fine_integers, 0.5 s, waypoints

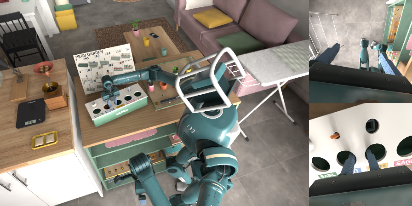R 536 -397 92, 0 -1 -100, -90 -44 0, 34. L 340 250 295, 0 0 -100, 0 -100 0, 110. Base. Camera 300 579 1174, -3 -66 -75, -100 7 -2
53636,-39678,9220,26648,-16535,15,3357,33962,24984,29520,-31416,1,-3,11000,0,0,0

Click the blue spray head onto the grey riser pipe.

51675,-40496,14248,26641,-16528,11,4357,33940,24992,29531,-31416,1,-2,11000,8,4,0
